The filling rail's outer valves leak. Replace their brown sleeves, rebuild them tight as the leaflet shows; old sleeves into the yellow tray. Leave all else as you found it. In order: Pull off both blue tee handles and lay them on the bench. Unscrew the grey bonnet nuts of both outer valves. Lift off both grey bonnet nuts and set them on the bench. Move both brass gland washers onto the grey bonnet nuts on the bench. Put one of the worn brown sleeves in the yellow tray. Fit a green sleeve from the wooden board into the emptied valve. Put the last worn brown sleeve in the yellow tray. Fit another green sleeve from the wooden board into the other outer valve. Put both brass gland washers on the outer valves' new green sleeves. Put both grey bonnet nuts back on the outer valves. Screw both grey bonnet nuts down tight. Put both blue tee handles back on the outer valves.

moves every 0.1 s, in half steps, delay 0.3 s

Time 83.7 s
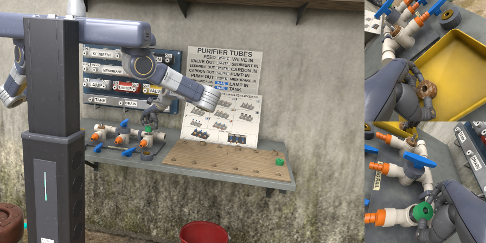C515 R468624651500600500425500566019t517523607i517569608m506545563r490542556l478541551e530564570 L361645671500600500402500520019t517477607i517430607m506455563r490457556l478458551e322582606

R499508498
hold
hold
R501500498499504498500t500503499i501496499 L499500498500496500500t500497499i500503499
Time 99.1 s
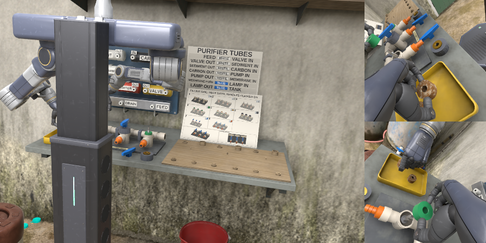C515 R406608663500600500407500536019t518523607i517569608m506545563r490543556l478542551e496554613 L359630654500600500402500519019t516477607i517431608m506455562r490457556l478459551e334579587

R513500496 L513498496 B500505500
R515500495 L515498495 B500508500
R519498492 L519500492 B500510500
R523498493 L520500492 B500511500
R525498493e522496497 L525498493 B500512500
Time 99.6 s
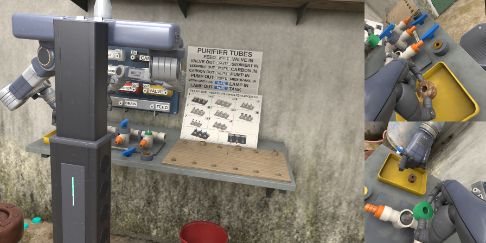C515 R407608663500600500407500536019t517523607i517569608m506545563r490543556l478542551e497554613 L359630654500600500402500519019t516477607i517431608m506455562r490457556l478459551e333579587

R529498491 L529496493 B500513500
R531498491 L531498493 B500514500
R531500491 L531498491 B500515500
R531498493499500498500 L531498491 B500516500
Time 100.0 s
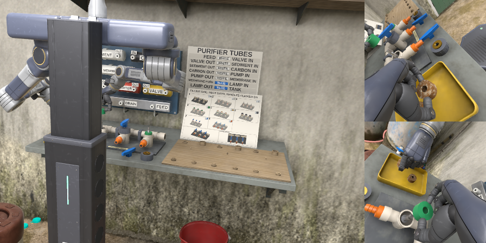C515 R407608663500600500407500536019t517523607i517569608m506545563r490543556l478542551e497555613 L359630654500600500402500519019t516477607i517431608m506455562r490457556l478459551e330581587

R531498491 L531498491 B500515500
R531498491 L531498491 B500515500
R531498493 L529498491 B500514500
R527498492 L527498492 B500513500
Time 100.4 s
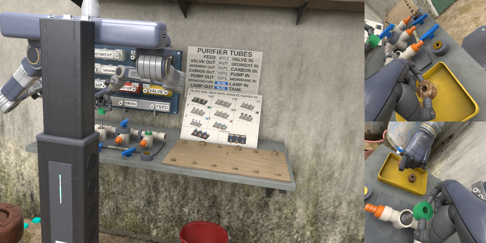C515 R407608663500600500407500536019t517523607i517569608m506545563r490543556l478542551e496555613 L359630654500600500402500519019t516477607i517431608m506455562r490457556l478459551e325583587

R522500491 L525498493 B500512500
R523500493e517498495 L523498493 B500510500
R519498494 L517498495e499498504 B500508500
R515496495 L515498495 B500507500
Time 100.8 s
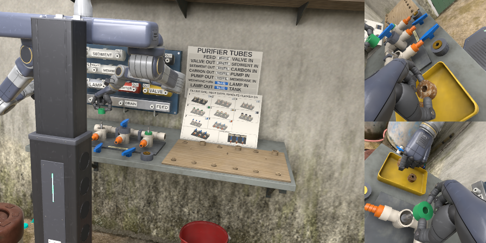C515 R407608663500600500407500536019t517523607i517569608m506545563r490543556l478542551e496557612 L359630654500600500402500519019t516477607i517431608m506455562r490457556l478459551e320585588

R511498495 L511498497 B500505500
B500503500
hold
hold
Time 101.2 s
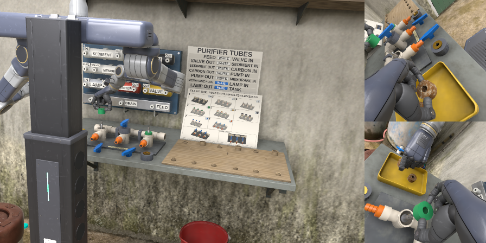C515 R407608663500600500407500536019t517523607i517569608m506545563r490543556l478542551e495556612 L359630654500600500402500519019t516477607i517431608m506455562r490457556l478459551e317586589

hold
R503510497 L501520498
R504522499 L501542498
R502532499501500502500 L501552498
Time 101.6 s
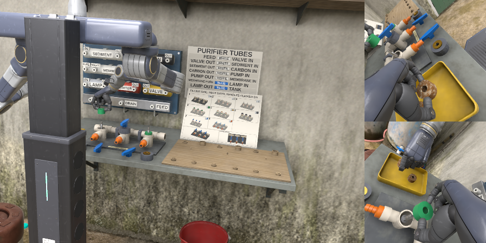C515 R406608663501600500407501536019t517523607i517569608m506545563r490543556l478542551e495556612 L359630654500600500402500519019t516477607i517431608m506455562r490457556l478459551e316586589

R500538500 L501550498
R501542498 L501540498
R501542498 L501526498
R501542498e493516496 L501512498
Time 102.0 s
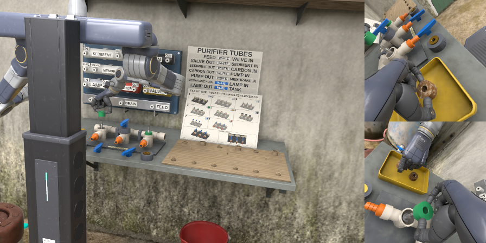C515 R407612664500600500407500536019t517523607i517569608m506545563r490543556l478542551e495559611 L359638654500600500402500519019t516477607i517431608m506455562r490457556l478459551e319588588

R501540498502500499500 L501502498
R502534499
R502530499
R501524498
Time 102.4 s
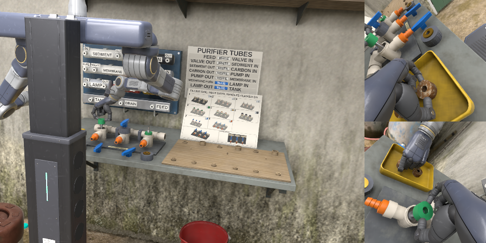C515 R407622664500600500407500536019t517523607i517569608m506545563r490543556l478542551e493564610 L359645654500600500402500519019t516477607i517431607m506455562r490457556l478459551e320590588

R501516498
hold
R501500498
hold
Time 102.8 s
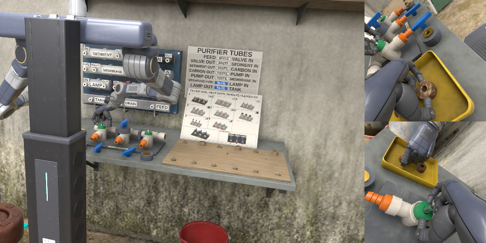C515 R407629664500600500407500536019t517523607i517569608m506545563r490543556l478542551e492567608 L359645654500600500402500519019t516477607i517431607m506455562r490457556l478459551e320590588

hold
R501500498500496500500t500503499i500496499 L501500498500496500500t501497499i501504499
R501500498500492500500t501500500i500499500 L501500498500492500500t500501500i500501500
R501500498500490500500t500498500i500501500 L501498498500490500500t500502500i500499500
R501496498500488500500t499497500i500503500 L501494498500490500500t499503500i499497500
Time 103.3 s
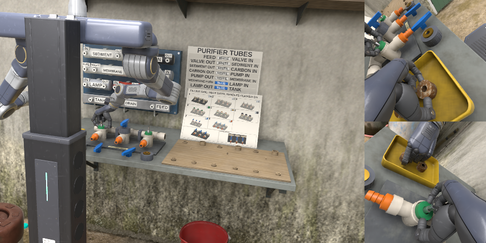C515 R407630664500600500407500536019t517523607i517569608m506545563r490543556l478542551e491568608 L359645654500600500402500519019t516477607i517431607m506455562r490457556l478459551e320590588

R501476498t499496500i500503500 L501476498500492500500t499503500e493494496
R503450497 L503452497i500498500e485486500
R511426488500498500500t500499500i500502500m500499503r500498502l500499502 L512428490500502500500t501500500i500498500m500501504r500501502l500501502
R527418477t500501500m500499507r500499503e540464501 L527420477500504500500m500502507r500502506l500502505
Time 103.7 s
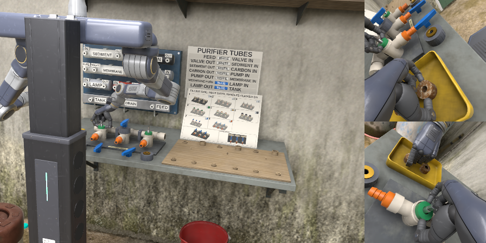C515 R407630664500600500404500528023t517520607i517572608m506545563r490543556l478542551e490568609 L359644654500600500401500511023t516480607i517428608m506455562r490457556l478459551e321591586

R556442456500498500500m500498507r500498507l501498506e568478477 L557444454500504500500m500502508r500501504
R584474433m500500506l501499503e588500451 L584474433500506500500m500500506r500503504
R596492423498496501500m500500505l501497504e592512431 L596492423500508500500m500499505r500502504l501501503
R597498421t499500500r500500502l501499503e585516420 L594502424500508500500
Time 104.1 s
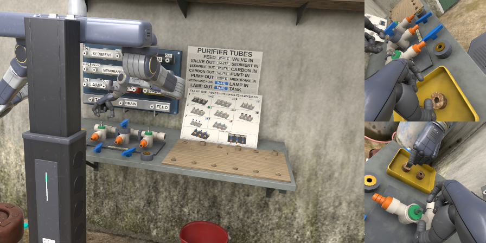C515 R411614661500600501404500527025t517519607i517574608m506543568r490541558l478541553e496562609 L363629650500600500401500512024t516480607i517426608m506457568r490458560l478460554e318588585

R595502421498496501500r500500502e578514412 L579520437500506500500l501501502
R595502421r500500502e572508405 L560536451500504500500m500500501r500500502l500500502
R595502421499496498500r500500502l500500501e563506397 L533548471
R595502421499496498500l500500501e553504390 L510554491r500499501
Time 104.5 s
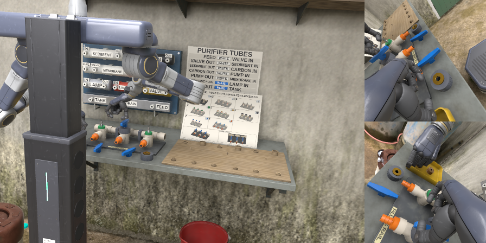C515 R432612644500600501403500525024t517519607i517574608m506543574r490540563l479539558e516563595 L384629634500600501402500518024t516480607i517426608m506456574r490461564l479461558e324595577

R593502422498496501500r500500501e543500385 L499544498r500499501
R590508425498496501500e532500384 L499528498
R579538435498496499500e513510398 L498514499
R562570448498496499500e498520417
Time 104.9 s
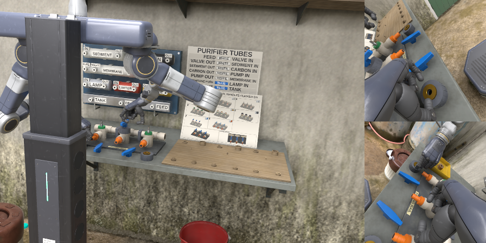C515 R453612627500600501403500523024t516519607i517574608m506543574r490540565l479539559e531564571 L390639630500600500402500519024t516480607i517426608m506457574r490460566l478461559e330599571

R539588470e487528450
R517590487498498501500e484530480
R505578494500498500500
R501562498
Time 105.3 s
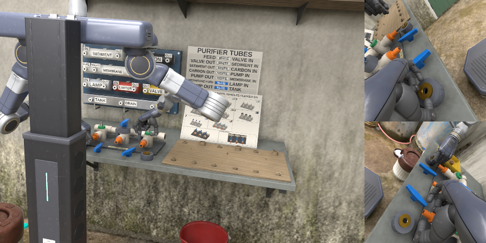C515 R469623614500600501402500521024t516519607i517574608m506543574r490540566l479539559e535567547 L390642629500600501402500519024t516480607i517426608m506457574r490460566l478461559e331599570

R499544498 L499500498
R499528498
R499512498
Li499500500
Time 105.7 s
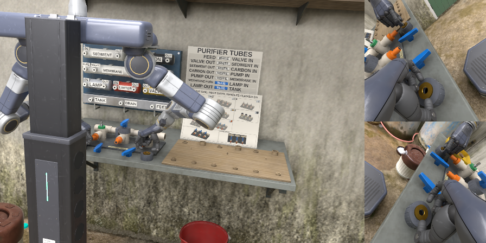C515 R471640613499600500402499519024t516519607i517574608m506543574r490540566l479539559e531573544 L390642630500600500402500519024t516480607i517426607m506457574r490460566l478461559e331599571

Ri499500500
R499500498
hold
hold
R498500501 L498500499
R496500501
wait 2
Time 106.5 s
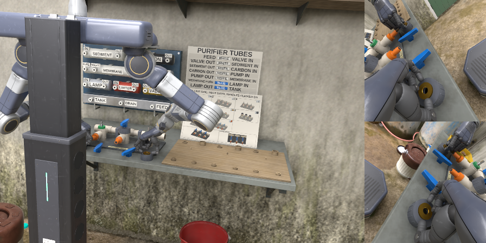C515 R470642613500600500402500520024t516519607i516574608m506543574r490540566l479539559e530575544 L390642630500600500402500519024t516480607i516426607m506457574r490460566l478461559e331599571

Li500499501
hold
Rt501508499i501492500 Lt501494500i501508501
Rt501505500i500499500 Li501510500
Rt500503499i500496499m500500499r500500499l500500499 Li501505500
Rt500502499i500497499m500500497r500500497l501500497 Lt499501500i500502500
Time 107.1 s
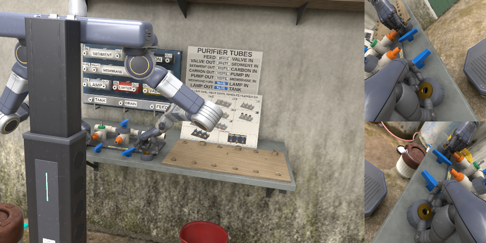C515 R470642614500600500402500520024t516520607i516573608m506543574r490540566l479539559e530575544 L390642630500600500402500519024t516480607i516426608m506457574r490460566l478461559e331599571

Lt499500499i500502499m500500499r500500499
Rt500503499m500500497r500500497 L499502498t500498498i501504498m500500497r500500497l501499498
R499500498t501504499i501496499m500500497r500500497l500500497
Rm500500497 Lt501496499i501504499m500500497r500500497l501499497
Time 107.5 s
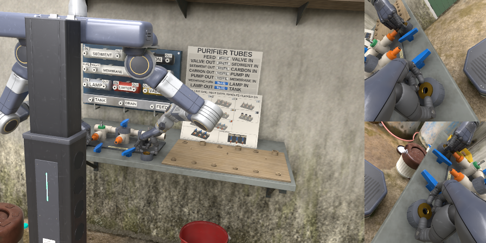C515 R470642614500600500402500520017t517524606i517569607m506543572r490540564l479539558e530575544 L390642630500600500402500519017t517477607i517432608m506457574r490460566l478461559e331599571

R499500498t501504499m500500497r500500497 Li500505499m500500497r500500497
Rm500500497r500501497l500501498 L499500498m500500497l500500498
R499498498m500500497 L499498498m500500497r500500497l500500498
hold
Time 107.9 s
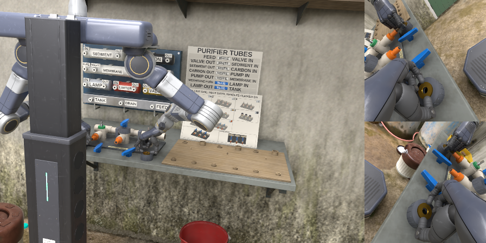C515 R470642614500600500402499520016t517525606i517568607m506543568r490540561l479539555e530575544 L390642630500600500402500519017t517476606i518432607m506456571r490460563l479460557e331599571

R499490498t500505498i500495499m500501498r499501498l500501499 L500490500i501506498m500500497r500500497l500499498
R499474498 L499476498
R499454498 L499456498m500500497r500499497l500499498
R498436499m500501498r500501499l500501499 L499436498
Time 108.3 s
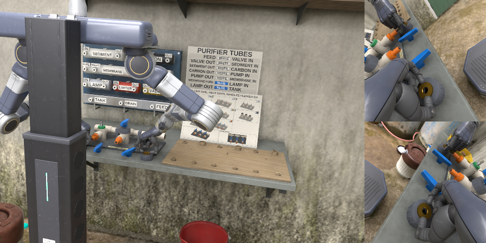C515 R470642614500600500402500519016t517525606i518568607m506543565r490541558l479540553e530575544 L390642630500600500402500519016t517476607i517433608m506456567r490460560l479460554e331599571

R497418505e522464516 L503418503e479484542
R497404518 L507406517m500499499r499499499l500499499e474474566
R496412543 L518414538e480466592
R495434575 L532434565e492458611
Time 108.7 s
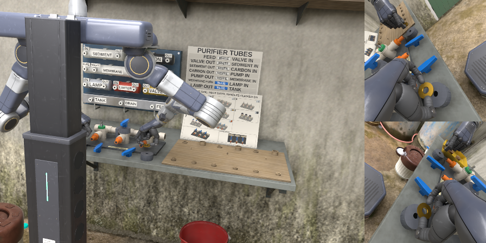C515 R470630614500600501402500520017t517525606i517569608m506545563r490542557l478541552e532572544 L390630630500600501402500519016t518476607i517433608m506456564r490459557l478459552e329598573

R493460594 L544460583m500499499r500498499
R492484598 L547484588499500498500
R494496590e478488586 L541496580
R493498575 L535498567
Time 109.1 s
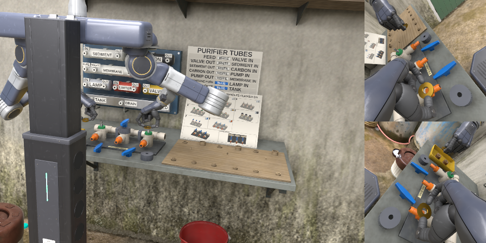C515 R469613626500600500402500520017t517525606i517569608m506545562r490542556l478542551e535564556 L395613641499600500402499519017t518476607i517433608m506455563r490458556l478458551e325591592

R494500558502500499500 L526500553502500499500
R497500545 L521502542
R498498530 L512500528
L505500511
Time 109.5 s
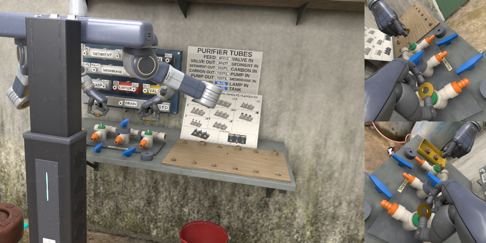C515 R468612646500600500402500519017t517525606i517569608m506545562r490542556l478542551e531561575 L404612658500600499402500520017t518476607i517433608m506455563r490457556l478458551e330583611

R500500500
hold
hold
hold
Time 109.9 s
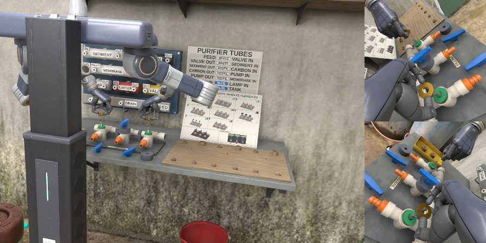C515 R467612651500600500402500519017t517525606i517569608m506545562r490542556l478542551e528561581 L407612663500600500402500520017t518476607i517433608m506455563r490457556l478458551e333581616

R501510498 L499510496
R501522498 L501522496
R501530498 L501530496e500506494
R501534498 L499536496
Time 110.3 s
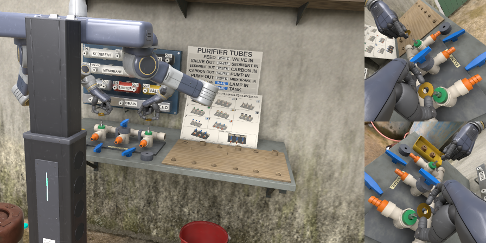C515 R468613651500600500402500519017t517525606i517569608m506545562r490542556l478542551e528561581 L407613663500600500402500520017t518476607i517433608m506455563r490457556l478458551e333581616

R499536496e494510502 L498536499
R499534498 L499532498
R499528498 L499528498
R499524498 L499524498
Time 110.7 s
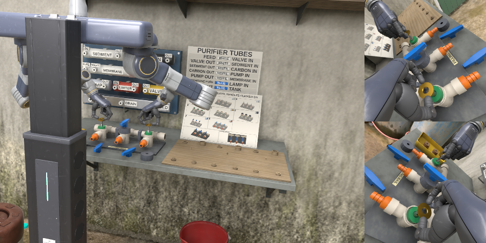C515 R468620651500600500402500519017t517525606i517569608m506545562r490542556l478542551e527564580 L407620663500600500402500520017t518476607i517433608m506455563r490457556l478458551e333583614

R499518498 L499518498
R499514498 L499514498
R500508500 L499508498
Lt499496498
